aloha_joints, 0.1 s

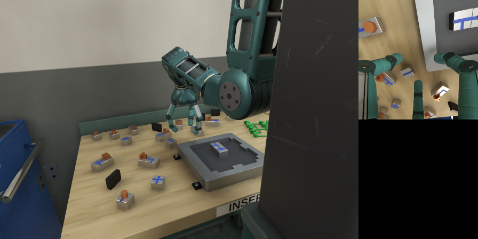R joints -16 -2 109 -31 -81 -131, 412 32 86, 0 -1 -100, -81 59 -1, 66, tips 0 -41 152, 36 21 152, -35 20 152. Torso joints 842. Base. Camera -218 223 366, 90 -23 -36, -27 -96 -5
[-0.272, -0.030, 1.895, -0.544, -1.411, -2.287, 0.45, 0.000, -0.041, 0.152, 0.036, 0.021, 0.152, -0.035, 0.020, 0.152, 0.842, 0.000, 0.000, 0.000]

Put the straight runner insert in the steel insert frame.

[-0.265, 0.000, 1.862, -0.454, -1.322, -2.437, 0.45, 0.000, -0.041, 0.152, 0.035, 0.020, 0.152, -0.036, 0.021, 0.152, 0.842, 0.000, 0.000, 0.000]
